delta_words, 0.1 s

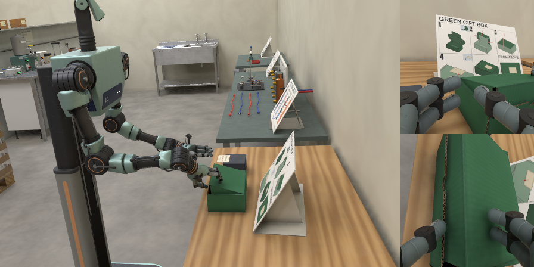R -5 706 1421, 48 71 51, 86 -49 -12, 48, tips 0 -33 146, 12 31 147, -12 34 147. L -13 678 1675, 82 2 -57, -57 -6 -82, 14, tips 0 16 145, 12 -15 147, -12 -15 146. Base. Camera 1599, -2 32 95, 100 7 0

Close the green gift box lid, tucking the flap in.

R left 5 down 12 away 1 tipaway 1 tipleft 11 close 3t500500500i500500500m500495499 L right 0 open 1t500500501i500501500m500500500 B500500500
